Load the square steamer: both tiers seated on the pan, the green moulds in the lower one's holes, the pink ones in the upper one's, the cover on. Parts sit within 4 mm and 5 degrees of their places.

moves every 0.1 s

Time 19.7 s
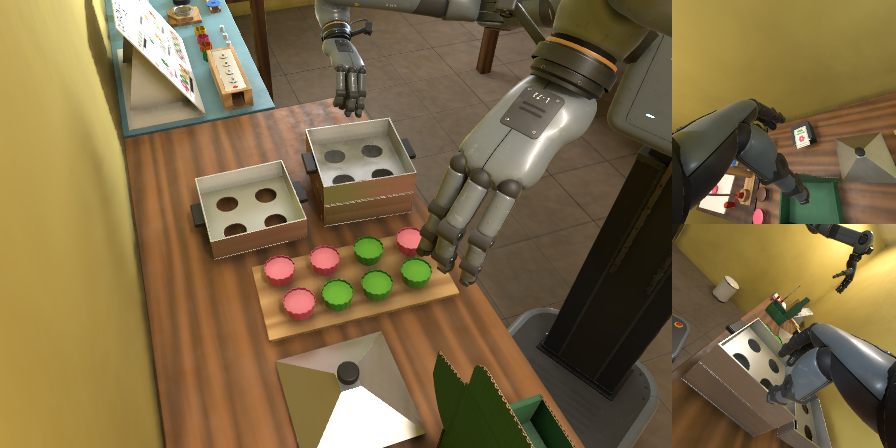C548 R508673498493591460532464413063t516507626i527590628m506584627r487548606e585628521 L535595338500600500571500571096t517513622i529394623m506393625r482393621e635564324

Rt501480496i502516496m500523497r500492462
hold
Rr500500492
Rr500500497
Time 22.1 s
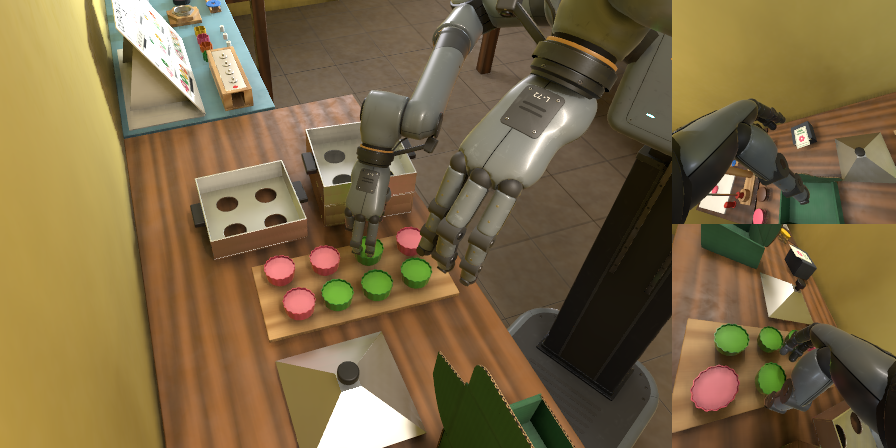C548 R518692424503600508465508407065t517506624i527588625m506587625r487540567e572627516 L535595338500600500571500571096t517513622i529394623m506393625r482393621e635564324

hold
R499507501
R498518502
R498524501
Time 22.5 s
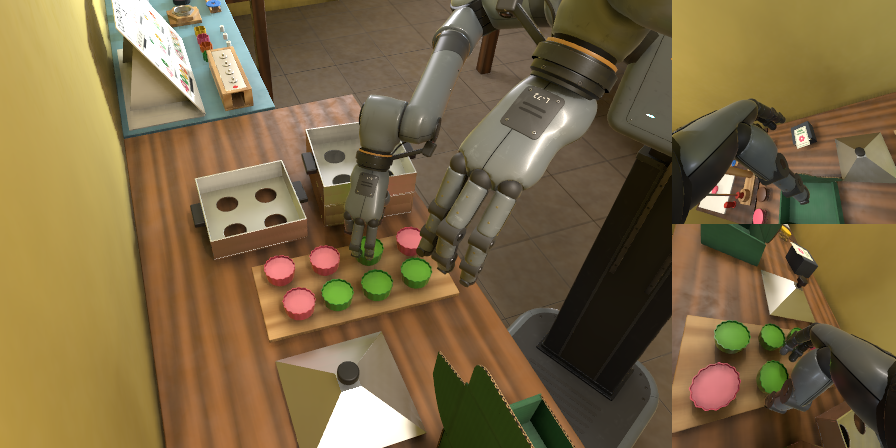C548 R518694424503600508465509407065t517506624i527588625m506587625r487540567e572628516 L535595338500600500571500571096t517513622i529394623m506393625r482393621e635564324

R498524501
R499518500
hold
R501501500
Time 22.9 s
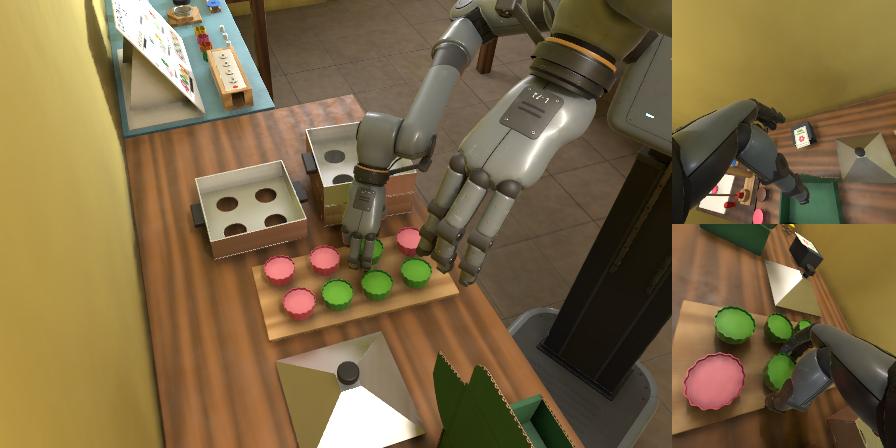C548 R517703424503600508466509407065t517506624i527588625m506587625r487540567e572631514 L535595338500600500571500571096t517513622i529394623m506393625r482393621e635564324

hold
hold
R500501500t500504500i500495500m500494500
Rt500510500i499490500m500489500
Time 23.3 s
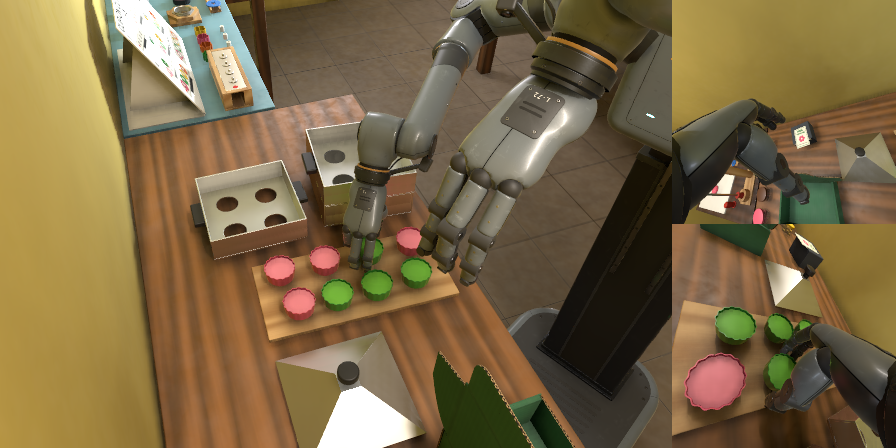C548 R517703424503600508466509407064t517506624i527587625m506586625r487540567e572631514 L535595338500600500571500571096t517513622i529394623m506393625r482393621e635564324

Rt500511500i499489500
Ri500496500m500495500
Rt500500499m500499500
Rt500505499i500498499m500497499r500500498
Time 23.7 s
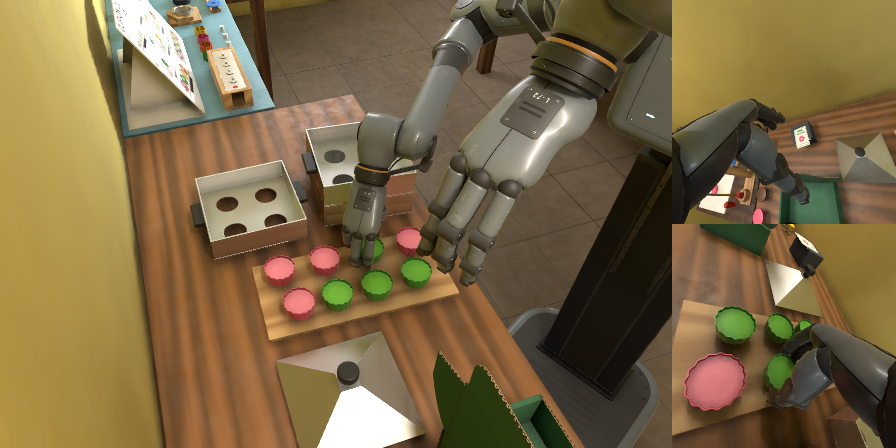C548 R517703424503600508466509407051t517512624i527580625m506579625r487540567e572631514 L535595338500600500571500571096t517513622i529394623m506393625r482393621e635564324

Rt501510499i500494499m500495499r500500497
R500498500t501512499m500494498
R500486500t501514499i499492500m500492499r500500497
R500472500r500500497
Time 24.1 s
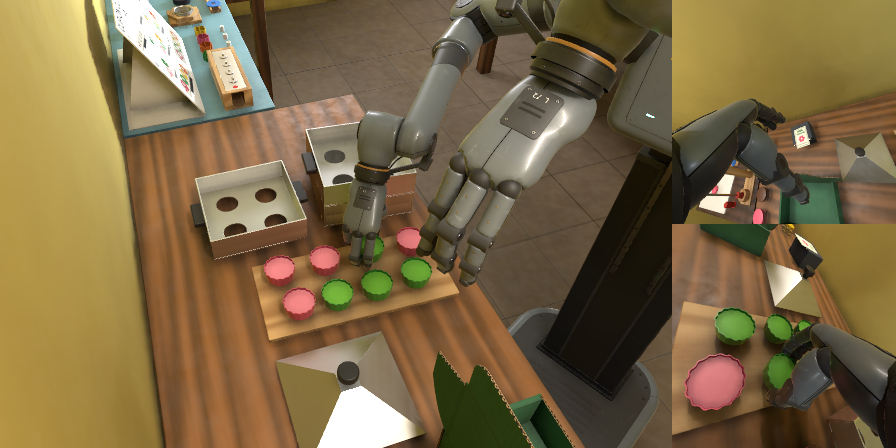C548 R517701424503600508465509407049t517513624i526579625m506578624r487540564e572630514 L535595338500600500571500571096t517513622i529394623m506393625r482393621e635564324

R501459503
R501450506500501500500r500500497
R501447512
R502448518500501499500
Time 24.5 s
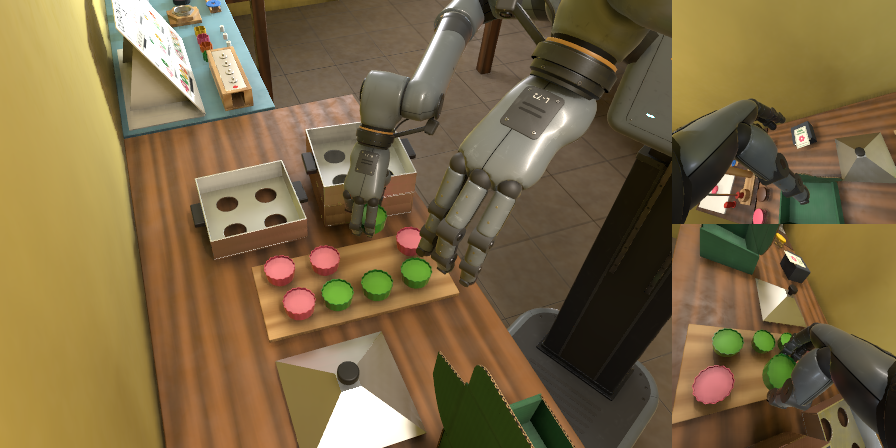C548 R517681427502600508465508407048t517513624i526578625m506578625r487540560e573621519 L535595338500600500571500571096t517513622i529394623m506393625r482393621e635564324

R502451524501502499500m500493498r500501497
R502454529501503500500
R502459536500503500500
R503467544500504499500
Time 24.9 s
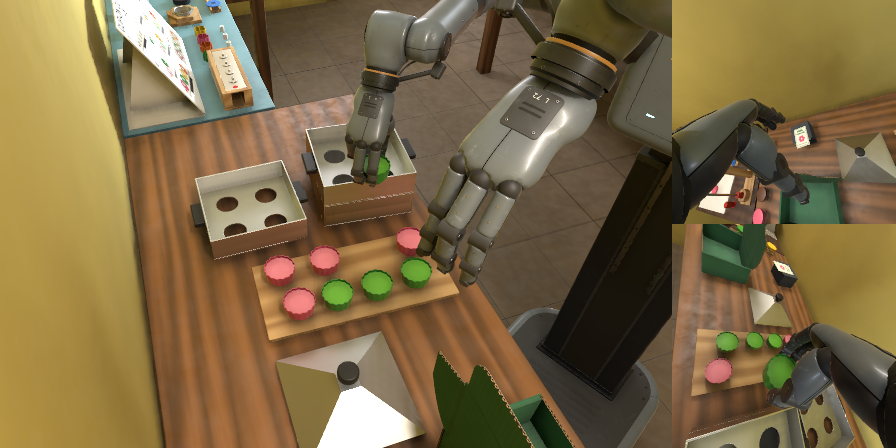C548 R518661439503600507461508408048t517513624i526578625m506577625r487541557e583617525 L535595338500600500571500571096t517513622i529394623m506393625r482393621e635564324

R503479550501504499500r500502499
R503489554501504499500e537514503
R503497556501505500500e538521498
R503503556501505500500e536524494
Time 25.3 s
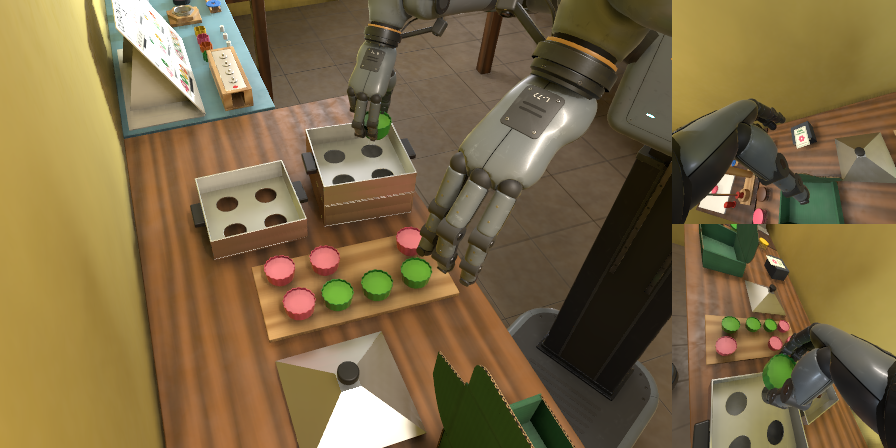C548 R520654462503600507455508411048t517513624i526578625m506577625r486543556e600623527 L535595338500600500571500571096t517513622i529394623m506393625r482393621e635565324

R503512554500505499500e531523491
R503521550500505499500e527516492
R502531543501504499500e522518489
R502537533501503500500e516522486
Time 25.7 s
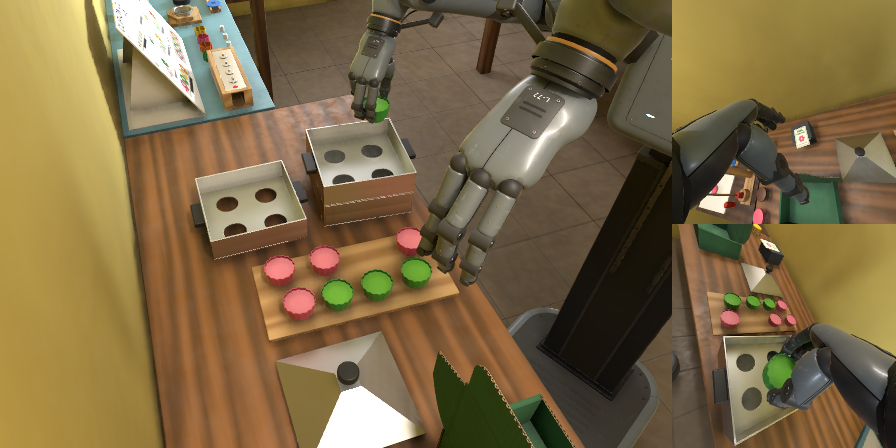C548 R521661481504600507450508414048t517513624i526578625m506577625r486543556e612632523 L535595338500600500571500571096t517513622i529394623m506393625r482393621e635564324

R501535518e510517489
R500528506
R500515501
hold
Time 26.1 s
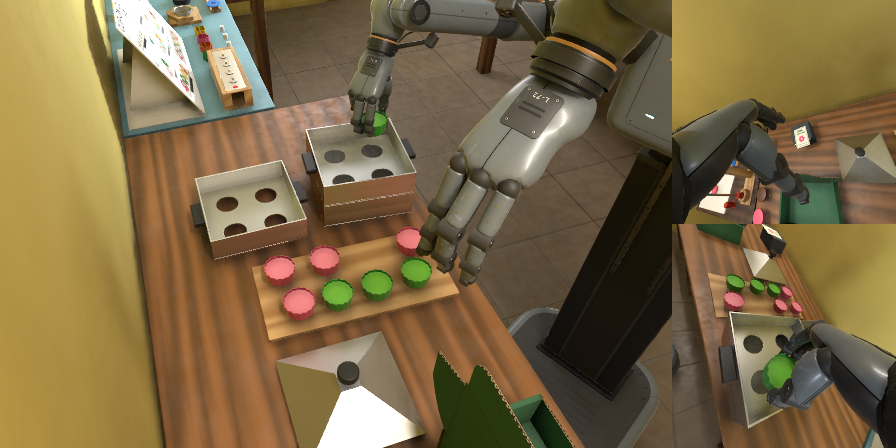C548 R521675488504600507448508415048t517513624i526578625m506577625r486543556e615637520 L535595338500600500571500571096t517513622i529394623m506393625r482393621e635565324

R501500500
hold
R500502500
R500512500500500499500
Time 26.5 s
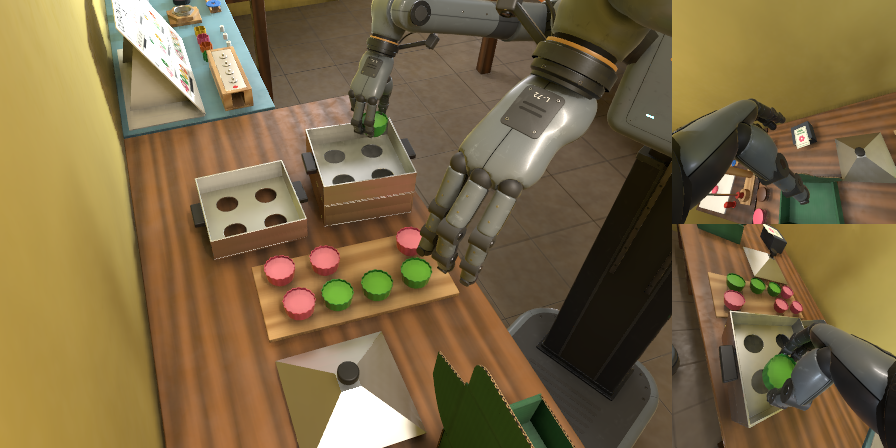C548 R521675488504600507448509415048t517513624i526578625m506577625r486543556e616637520 L535595338500600500571500571096t517513622i529394623m506393625r482393621e635565324

R500522499
R500527499
R500526500
R500521500
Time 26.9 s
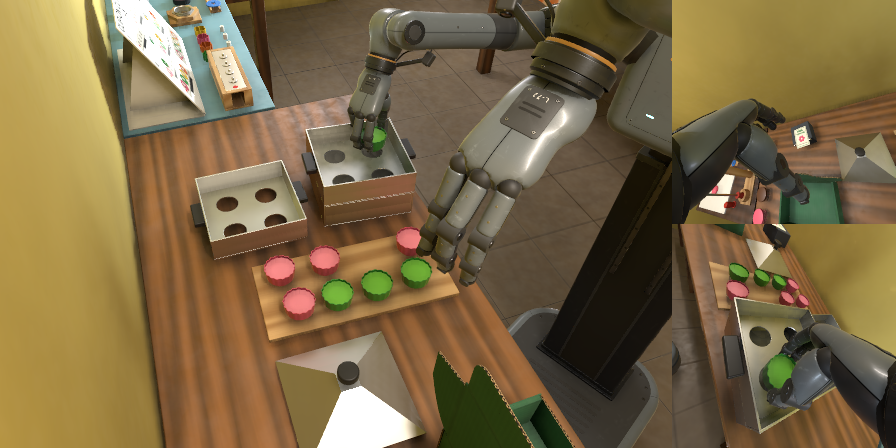C548 R521686488505600507448509415048t517513624i526578625m506577625r486543556e616639518 L535595338500600500571500571096t517513622i529394623m506393625r482393621e635565324

R500515500
hold
R501502500
hold
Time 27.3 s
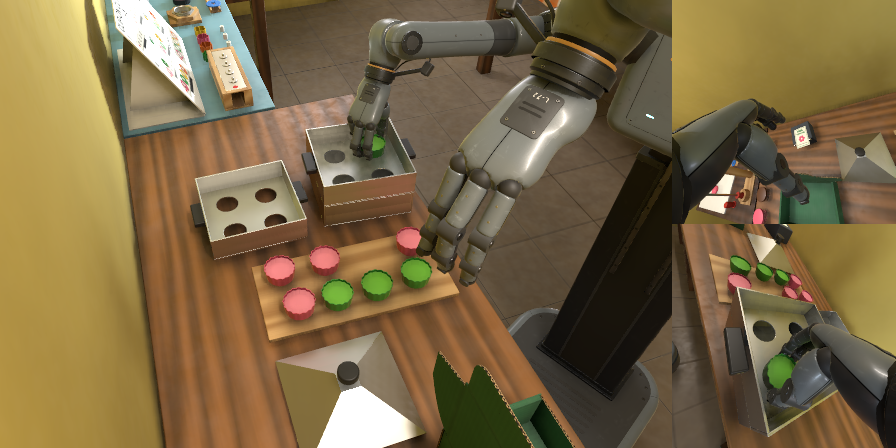C548 R521690488505600507448509415048t517513624i526578625m506577625r486543556e616640517 L535595338500600500571500571096t517513622i529394623m506393625r482393621e635565324

hold
R500500499t500511499i500495499m500495499
Rt500504500i500498500m500498500
Rt500499500i500501500m500501500
R500500500t500499500i500501500m500501500
Rt500498500i500502500m500502500
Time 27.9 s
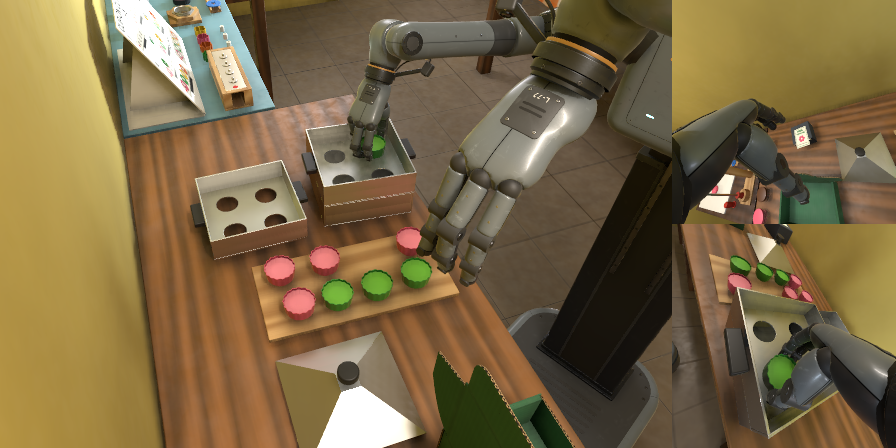C548 R521690488505600507448509415051t517511624i526579625m506579625r486543556e616641517 L535595338500600500571500571096t517513622i529394623m506393625r482393621e635565324

Rt500498500i500503500m500502500
Rt500495500i501508500m500507500r500499502
Ri501509500r500499505
Rt500498500r500497507
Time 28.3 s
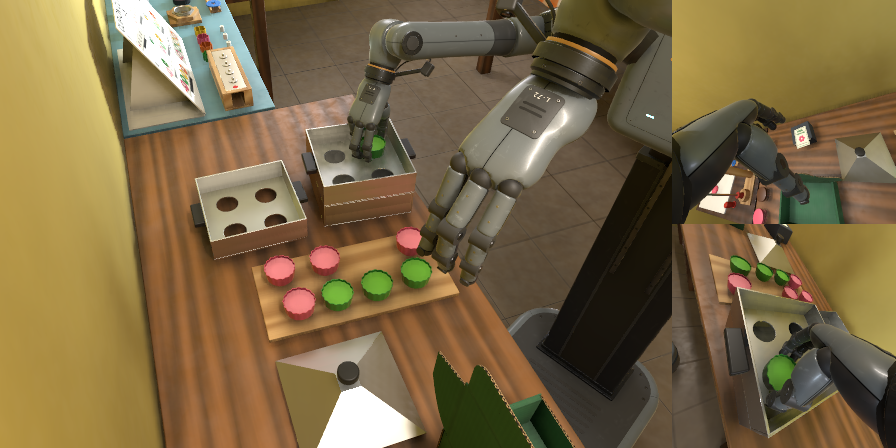C548 R521690488505600507448509415061t517507624i527585625m506584625r487542558e616641517 L535595338500600500571500571096t517513622i529394623m506393625r482393621e635565324

R500498500t500499500i501506499m500503500r500498507
R500487500m500503500r500499505
R500474499i500500499r500500503
R500464491499499500500i500498500m500501500
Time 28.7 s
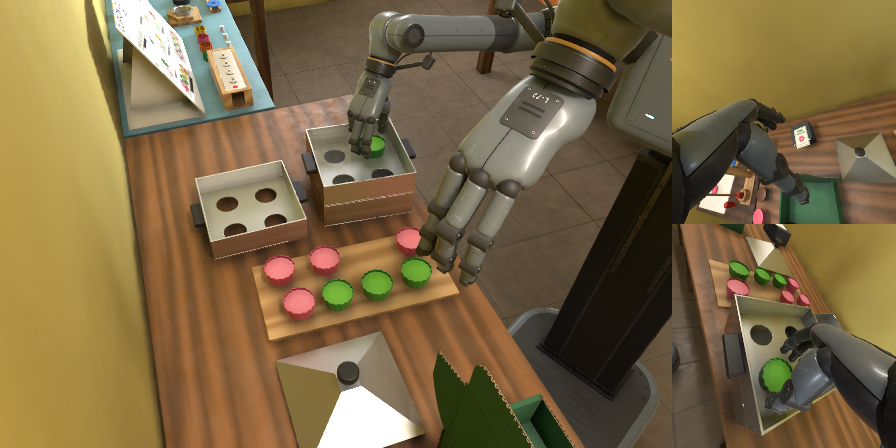C548 R521685488505600507448509415066t517506624i528591624m506588625r487540565e616639518 L535595338500600500571500571096t517513622i529394623m506393625r482393621e635565324

R500461481498499499500i500497501r500500501
R500473466497498498500
R499488452495497497500i500499500
R498497447494496497500
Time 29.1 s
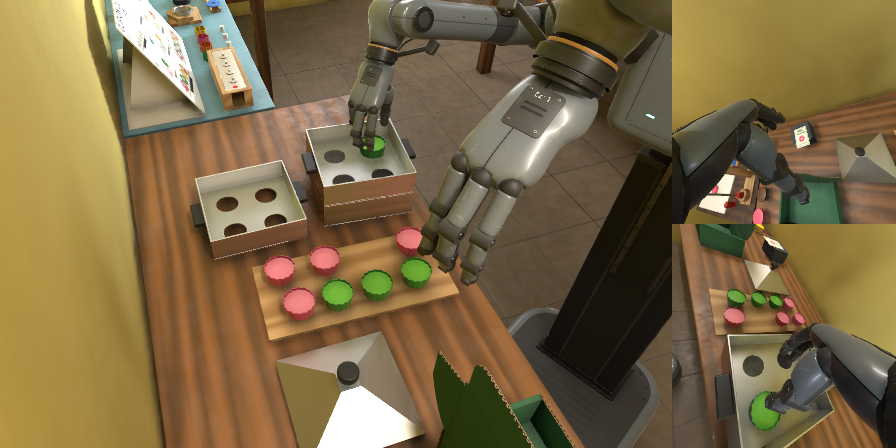C548 R521673473507600503451506413065t516506624i527588625m506588625r487540566e610639519 L535595338500600500571500571096t517513622i529394623m506393625r482393621e635565324

R498499446494496497500
R499500446495497497500
R499499447495497498500
R500499447494496498500
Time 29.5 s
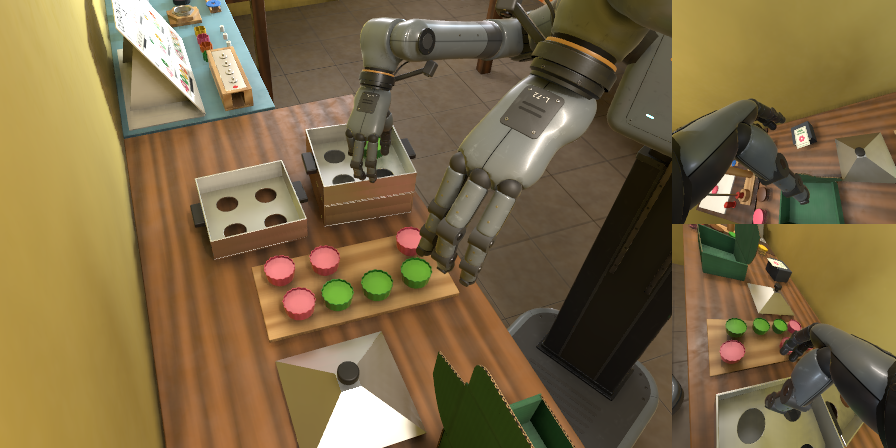C548 R521673450512599496456502410065t517506624i527588624m506588625r487540566e600643516 L535595338500600500571500571096t517513622i529394623m506393625r482393621e635565324

R499500447494496497500
R499504447494497497500
R499509448494497498500
R499515450494497498500
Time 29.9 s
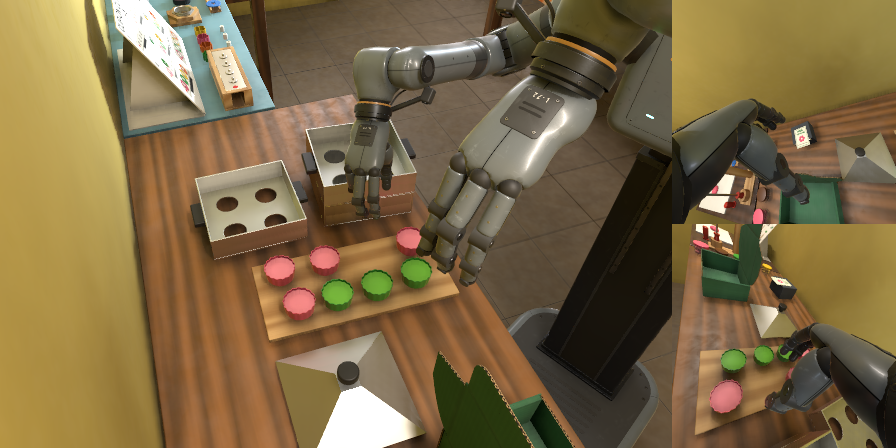C548 R520675426517598489461496408065t517506624i527588624m506588625r487540566e588647509 L535595338500600500571500571096t517513622i529394623m506393625r482393621e635565324

R499521452495497498500
R499526455495497498500e487516474
R499528461495498499500
R499528474497499499500
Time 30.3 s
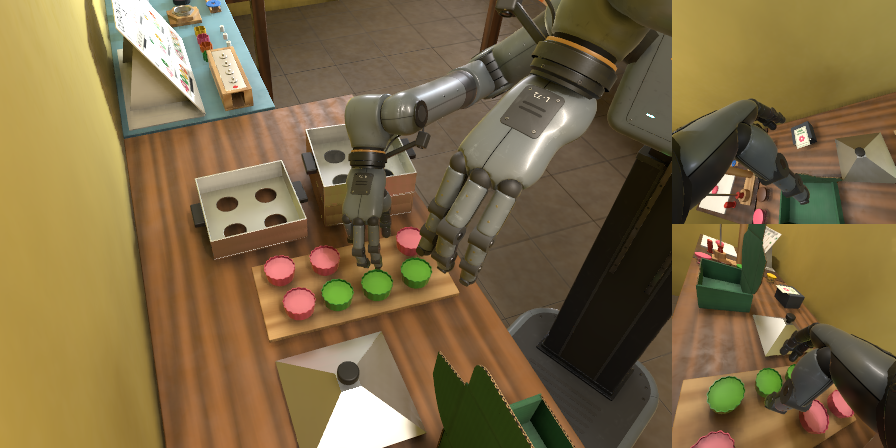C548 R520684408521596483465492407065t517506624i527588624m506588625r487540566e581654498 L535595338500600500571500571096t517513622i529394623m506393625r482393621e635564324

R500524488498499500500
R500514497
R500505501
hold
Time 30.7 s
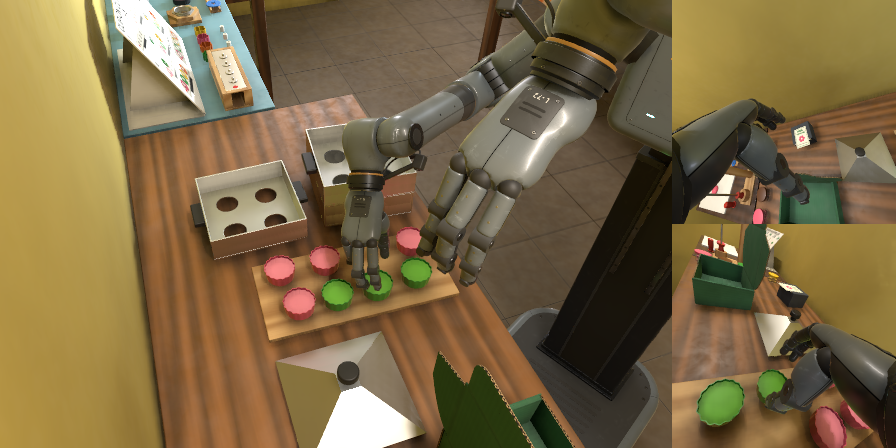C548 R520692403521596481466489407065t517506624i527588624m506588625r487540566e581655495 L535595338500600500571500571096t517513622i529394623m506393625r482393621e635564324

hold
R501512500
R501523500
R501526501
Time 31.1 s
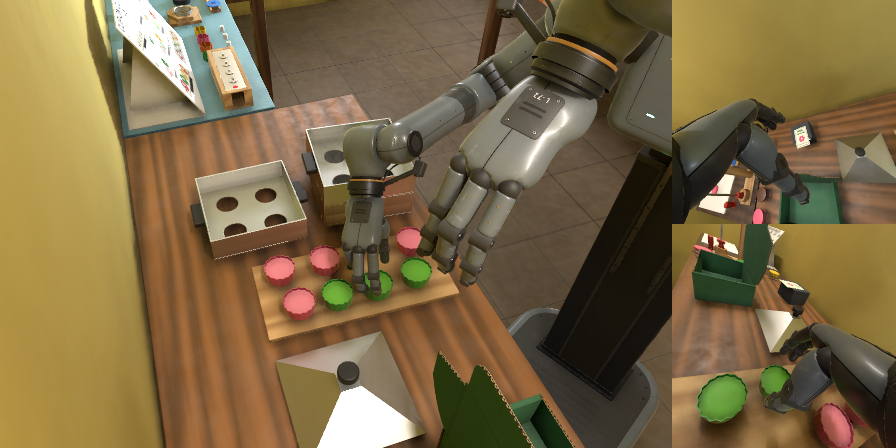C548 R520697403521596481466489407065t517506624i527588624m506588625r487540566e582656495 L535595338500600500571500571096t517513622i529394623m506393625r482393621e635564324

R500522501
R500514500
hold
hold
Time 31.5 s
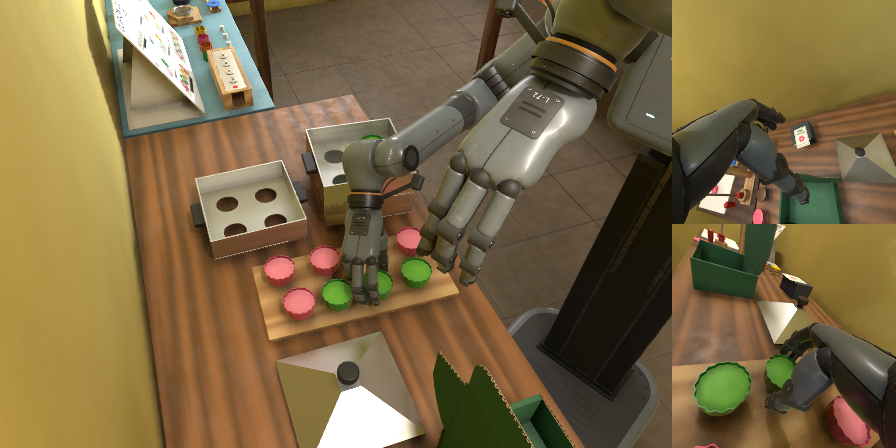C548 R520703403521596481466489407065t517506624i527588624m506588625r487540566e583657494 L535595338500600500571500571096t517513622i529394623m506393625r482393621e635564324

hold
Rt500505500i499494500m500494500
R500501500t500510500i499488500m500489500
Rt500511500m500489500
Rt500503500i500498500m500499499
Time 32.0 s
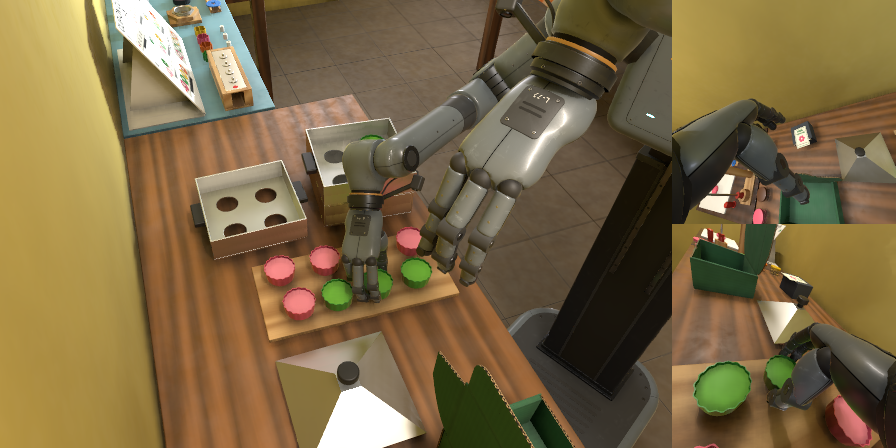C548 R520703403521596481466489407052t516512624i527580625m506581625r487540566e583657494 L535595338500600500571500571096t517513622i529394623m506393625r482393621e635564324

Rt501507499i500498500m500499499r500500498
Rt501512499i500496500m500497499r500500497
Rm500495499
R500497500t501513499i499491499m500492499r500500497
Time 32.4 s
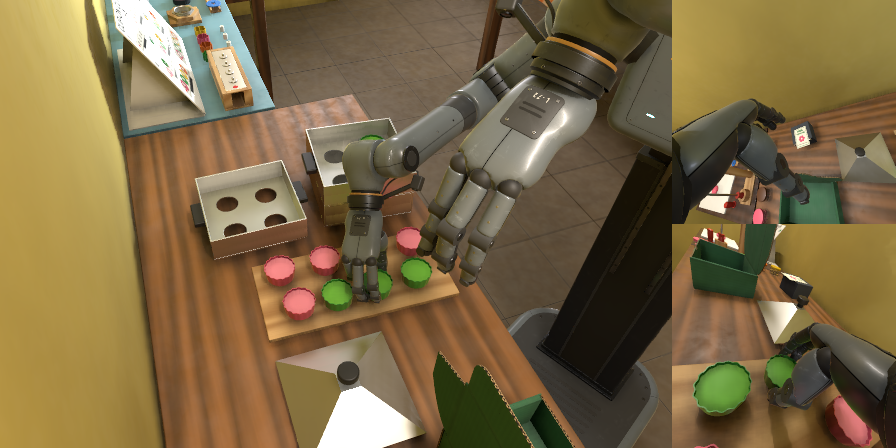C548 R520704403521596481466489407049t517514624i527580625m506580624r487540564e583657494 L535595338500600500571500571096t517513622i529394623m506393625r482393621e635564324

R500487500r500500497
R501474501
R501462505t501514498r500500497
R502454511500501500500
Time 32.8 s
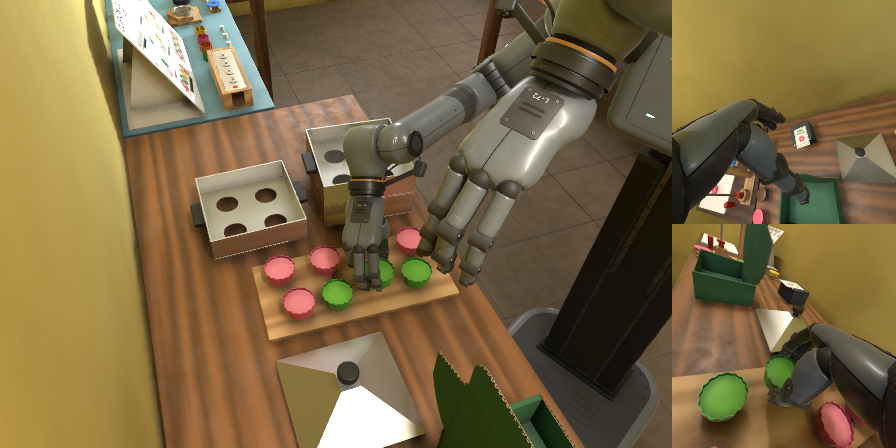C548 R520693404521596481466489407049t516514624i526579625m506579624r487540561e582655496 L535595338500600500571500571096t517513622i529394623m506393625r482393621e635564324

R503453520500502500500e503491515
R503457529500502500500r500501498e508490517
R503463536500503499500
R504470542500503499500
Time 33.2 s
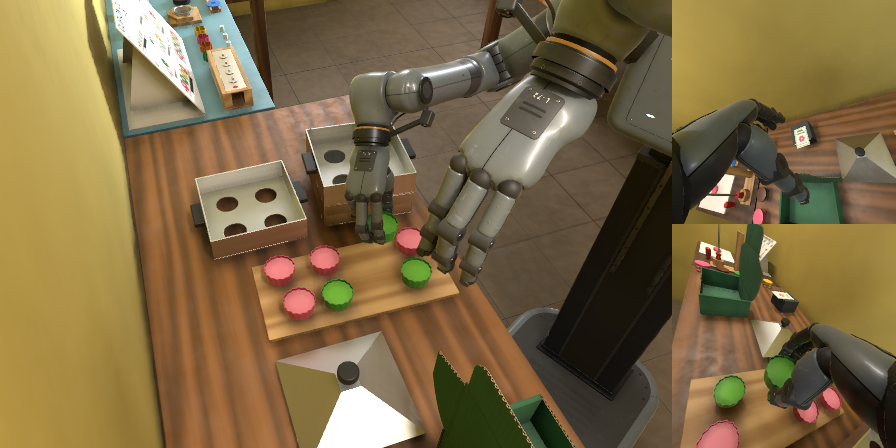C548 R521675416520596480462489408049t516514624i526579625m506579625r487541558e586651504 L535595338500600500571500571096t517513622i529394623m506393625r482393621e635564324

R505480547500504499500m500494499r500501499
R505488551500504500500
R505495553500504500500
R505499553501504499500
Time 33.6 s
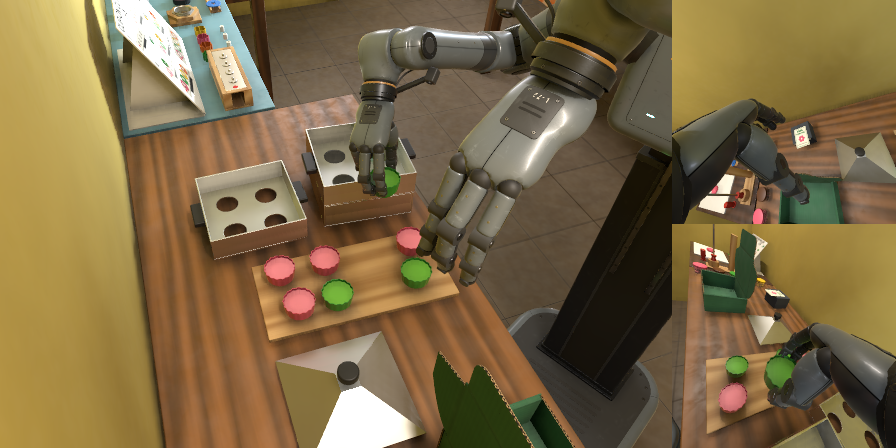C548 R523668437518596479456489411049t516514624i526579625m506579625r487542557e598646512 L535595338500600500571500571096t517513622i529394623m506393625r482393621e635564324

R505501553501505499500
R504501553500505499500
R504504551500504500500
R504507546500503500500
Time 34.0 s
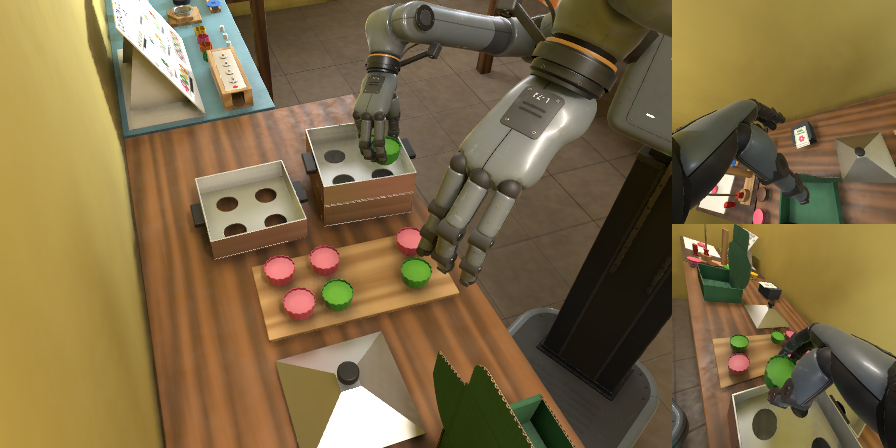C548 R525669460517596478450489414049t516514624i526579625m506579625r487542557e611643515 L535595338500600500571500571096t517513622i529394623m506393625r482393621e635564324

R503514530
R501519513501501499500
R500514504
hold
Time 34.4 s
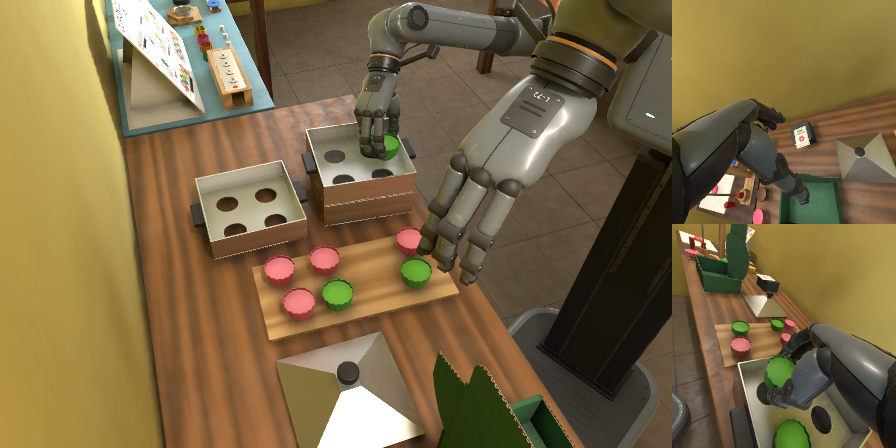C548 R526675468517596478448490415049t516514624i526579625m506579625r487542557e614643515 L535595338500600500571500571096t517513622i529394623m506393625r482393621e635564324

hold
hold
R500512499
R500524498
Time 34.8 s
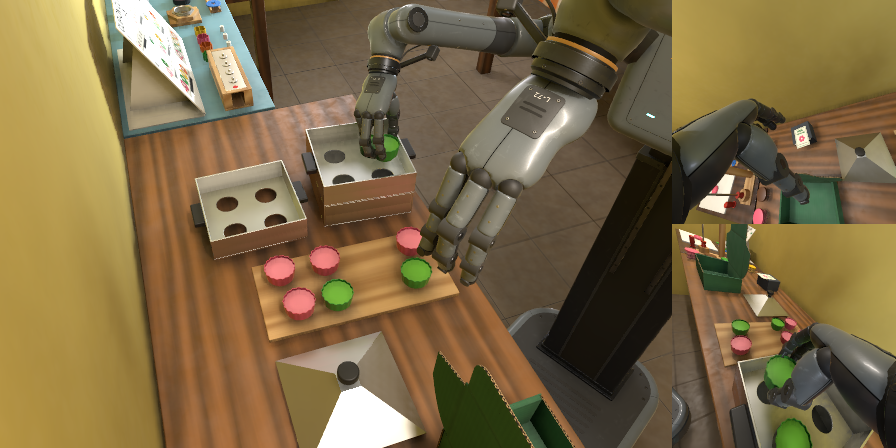C548 R526677468517596478448490415049t516514624i526579625m506579625r487542557e614644514 L535595338500600500571500571096t517513622i529394623m506393625r482393621e635564324

R500528498
R500526499
R500521500500500500500
R500515500
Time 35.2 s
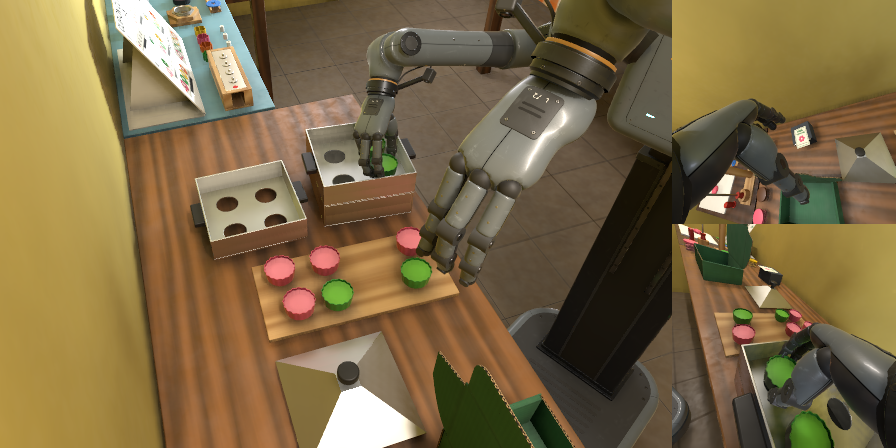C548 R526688468518596478448490415049t516514624i526579625m506579625r487542557e615646512 L535595338500600500571500571096t517513622i529394623m506393625r482393621e635564324

R500507500
hold
hold
R500501500t501510499i500494499m500495499r500501499
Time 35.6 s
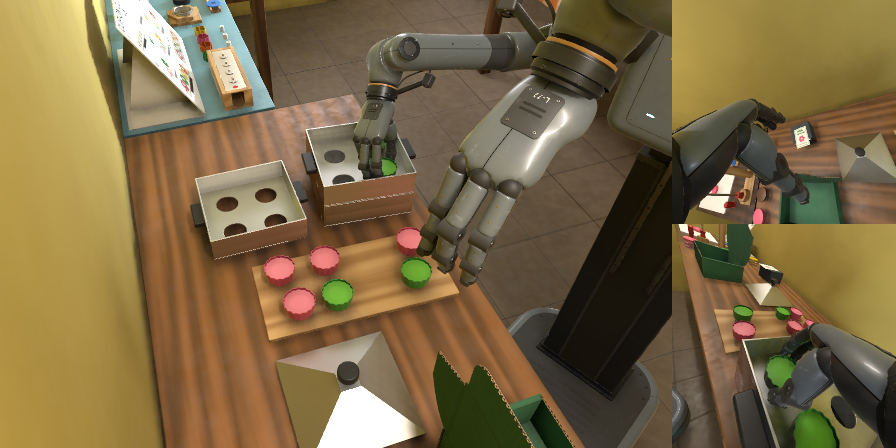C548 R526690468518596478448490415049t516514624i526579625m506579625r487542557e615646512 L535595338500600500571500571096t517513622i529394623m506393625r482393621e635564324

Rt500503500i500498500m500498500r500501500
Rt500499500i500501500m500501500r500499500
R501501501t500499500i500501500r500499501
Rt500498500i500502500m500502500
Rt500497500i500502500m500502500
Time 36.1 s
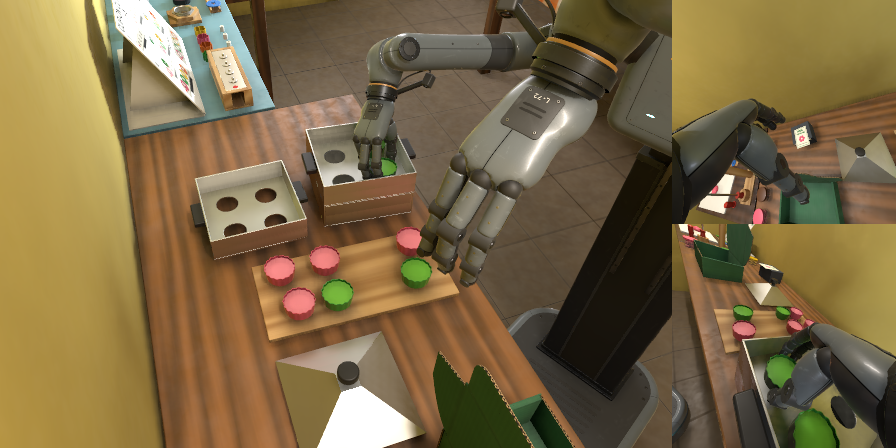C548 R526690468518596478448490415052t517513624i527581625m506581625r487542557e615646512 L535595338500600500571500571096t517513622i529394623m506393625r482393621e635564324

Rt500493500i501505500m500506500r500500501
Rt500492500i500505500r500499505
Rt500492500i500503500r500499505
R500499500m500501500r500499506
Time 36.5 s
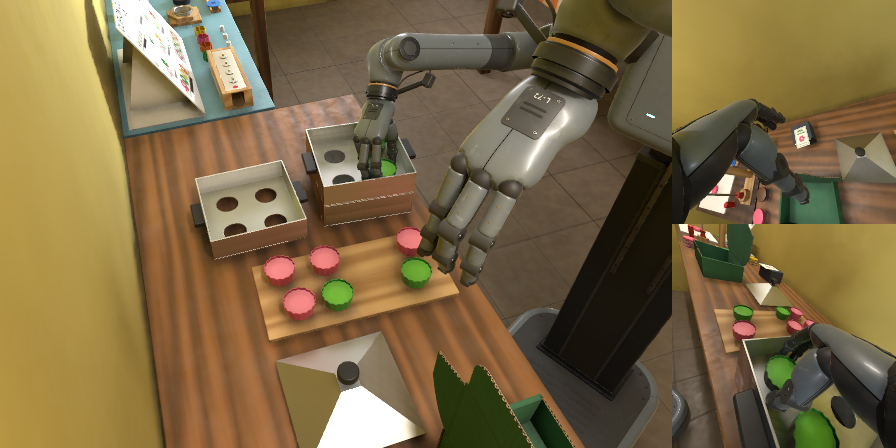C548 R526690468518596478448490415060t517509624i527586625m506586625r487541560e615646512 L535595338500600500571500571096t517513622i529394623m506393625r482393621e635564324

R500488500t500493500i500501500m500501500r500500505
R500474499t500497500
R498463491500499501500t500501500r500500502
R494460480502496501500t500503500
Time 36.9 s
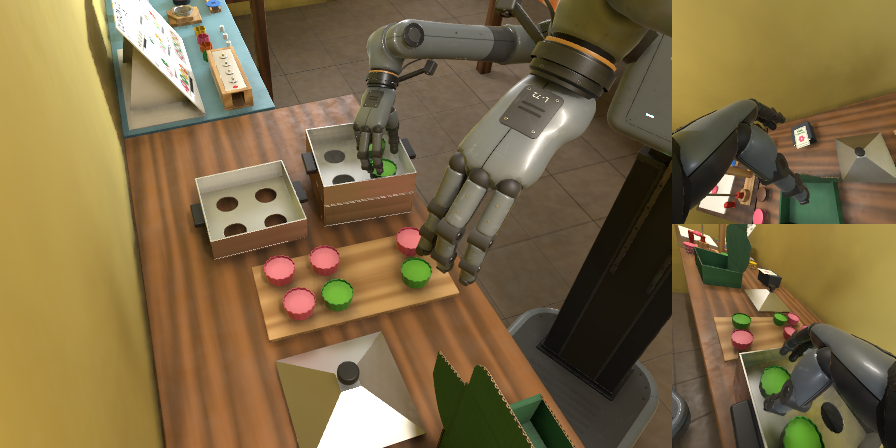C548 R526680466517596478449490415067t517503624i527587625m506587625r487541566e614645514 L535595338500600500571500571096t517513622i529394623m506393625r482393621e635564324

R489472465504493502500
R484489452505492503500
R482498447505491504500
R483499446505490505500
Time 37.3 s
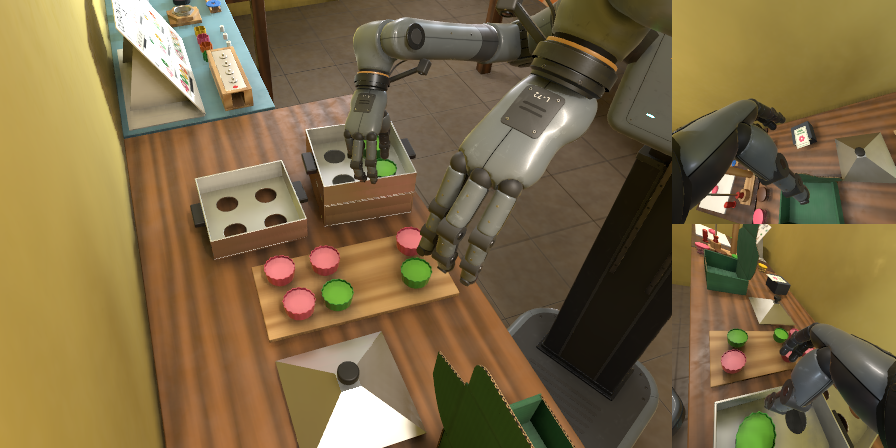C548 R519673448515598487460495409065t517505624i527587625m506587625r487540566e598644514 L535595338500600500571500571096t517513622i529394623m506393625r482393621e635564324

R483499446505490505500
R483500447505491505500e452503481
R483502447505491505500
R483505447506491505500
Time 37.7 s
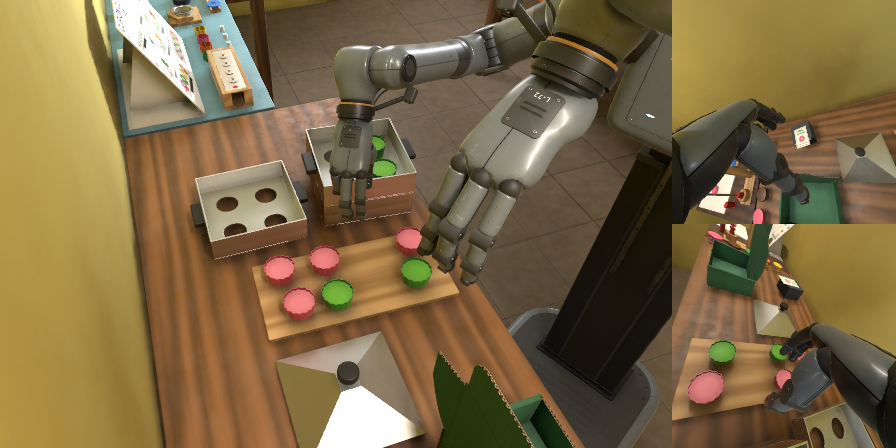C548 R512673425510599497474500404065t517505624i527587625m506587625r487540566e577645506 L535595338500600500571500571096t517513622i529394623m506393625r482393621e635564324

R484513449505491505500
R485521452504491505500
R486528456504492504500
R488531462504493504500
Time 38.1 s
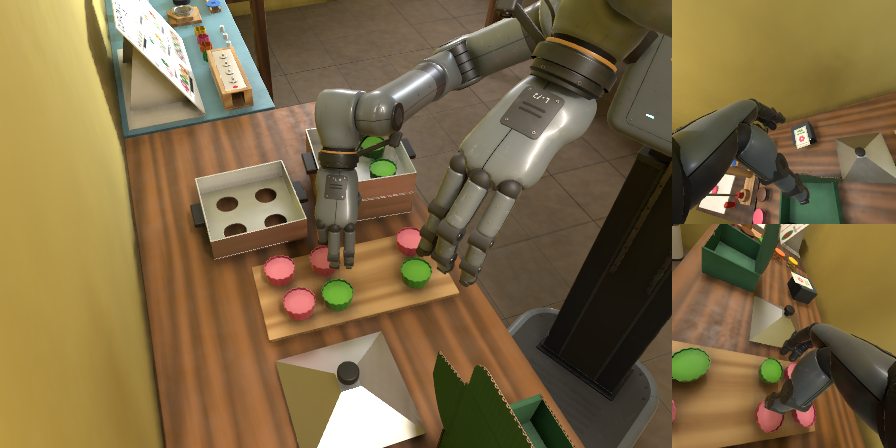C548 R505682404504600507487507401065t517505624i527587625m506587625r487540566e561645492 L535595338500600500571500571096t517513622i529394623m506393625r482393621e635564324

R492530474
R497525487500498502500
R500515496
hold
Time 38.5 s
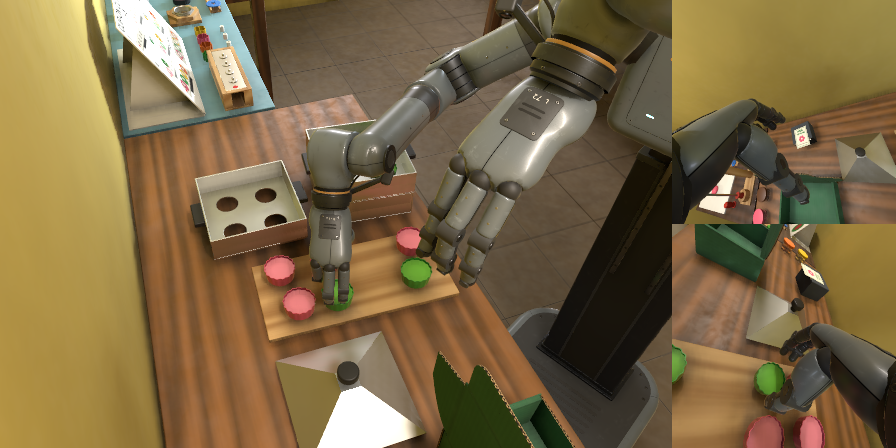C548 R503692397501600509491509401065t517505624i527587625m506587625r487540566e558647485 L535595338500600500571500571096t517513622i529394623m506393625r482393621e635564324

hold
R500501500500500500500
hold
R500502500
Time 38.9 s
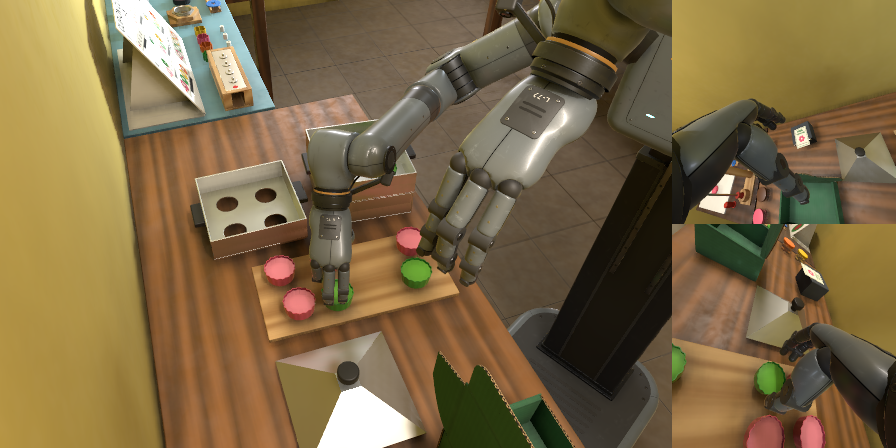C548 R503692397501600509491509401065t517505624i527587625m506587625r487540566e559647485 L535595338500600500571500571096t517513622i529394623m506393625r482393621e635564324

R500511500
R500521500
R500524500
R499522500
